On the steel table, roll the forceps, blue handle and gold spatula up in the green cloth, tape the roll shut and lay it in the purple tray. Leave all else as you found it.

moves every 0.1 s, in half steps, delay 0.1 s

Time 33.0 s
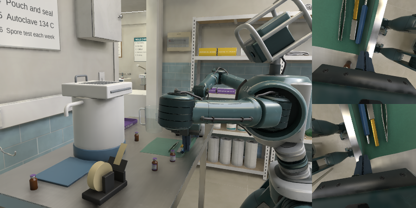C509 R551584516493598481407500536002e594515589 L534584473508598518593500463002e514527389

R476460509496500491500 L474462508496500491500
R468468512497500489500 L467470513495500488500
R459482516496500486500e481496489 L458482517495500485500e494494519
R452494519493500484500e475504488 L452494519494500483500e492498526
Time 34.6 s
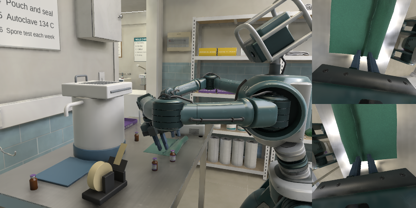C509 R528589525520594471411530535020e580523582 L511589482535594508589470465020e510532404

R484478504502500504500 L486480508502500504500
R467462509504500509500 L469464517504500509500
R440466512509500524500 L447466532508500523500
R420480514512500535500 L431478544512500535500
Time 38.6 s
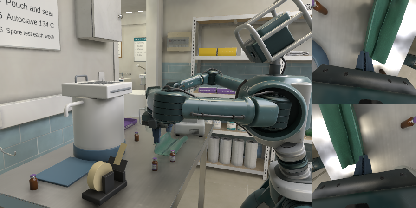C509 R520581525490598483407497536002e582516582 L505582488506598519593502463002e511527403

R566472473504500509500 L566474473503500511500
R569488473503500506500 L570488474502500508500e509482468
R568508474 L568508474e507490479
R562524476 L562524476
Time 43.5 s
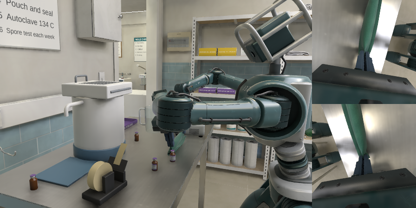C509 R535584523504597477408513536003e588516586 L518585479523595523592487463004e513529392

R488520505 L486520504496500491500
R492506502499500497510 L492508502498500496513
R494500503 L494500503
R495496501501500503507 L495496501501500503506
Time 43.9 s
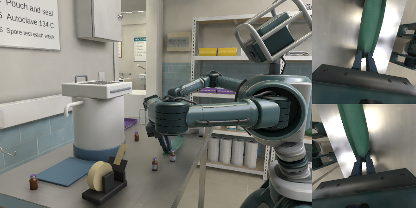C509 R532589524511596474409520536017e584520584 L515589481529593520591479464018e512532395

R506476497502500508500 L506476497504500509500
R521454491506500517500 L523456492506498517500
R537458484509500524500 L537458487509500524500
R540476482510500527500e539466516 L543476485510500527500
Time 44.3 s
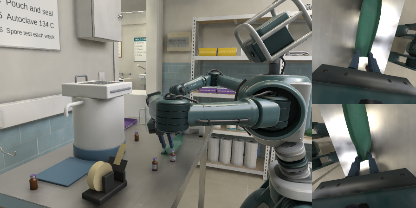C509 R534584524505597476408514536024e587517586 L517585480523595523592486464024e513530392

R528492488506500517500 L528492491506500517500
L509498496503500506500
R500500500 L500500500
R498500499500500500500
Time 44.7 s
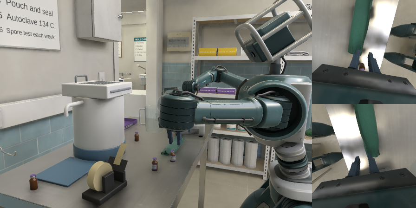C509 R539581521493598481407500536024e592512588 L522581478511595528593500463024e515527387

hold
hold
hold
hold
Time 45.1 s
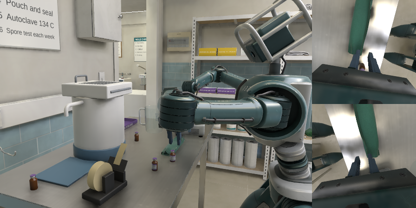C509 R539581521493598481407500536024e592512588 L522581478511595528593500463024e515527387

hold
R499500502
hold
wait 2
R495524504 L495524501e499502506
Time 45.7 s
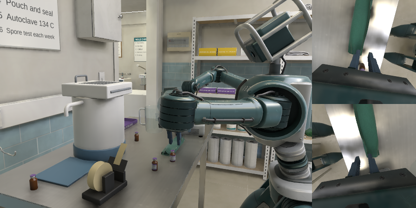C509 R539580521493598481407500536024e592512588 L522581478511595528593500463024e515527387

R491546508 L490546501
R489552507 L489552503
R493542505 L492542502
R496534502 L497534501
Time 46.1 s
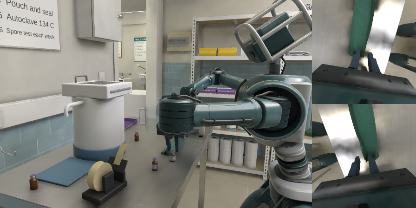C509 R537589523493598481407500536024e591516588 L521590479512595528593500463024e515529388

R499528502500500500492 L500526500499500502492
R497516501 L497516501
R498508503501500498487 L497508501498500499490
R498508503501500498500 L495508501
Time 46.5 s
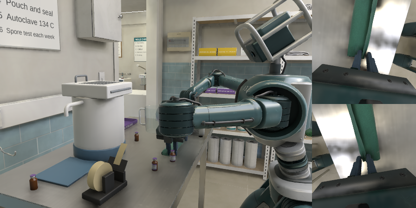C509 R537592523492598481407499536012e590518588 L520593479510595528593501463012e514532388

R498508503501500498495 L497508501499500497495
R498508503 L497508501
R498508503 L496508500
R495508504 L495508501
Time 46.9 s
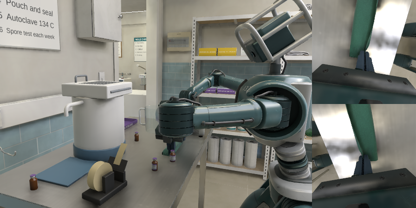C509 R536592523492598481407499536003e589518587 L520593479511595528593500463002e514532388

L495508501
R498508503
hold
L498508499
hold
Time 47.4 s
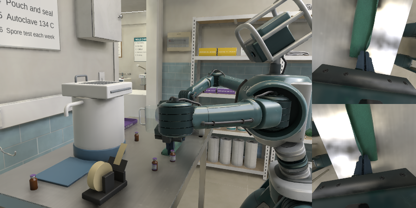C509 R535592523492598481407499536002e589518587 L519593480511595528593500463002e514532389

hold
R498488503 L496488500
R494468506 L490468501
R483458509 L481458505
R481464510 L480464507
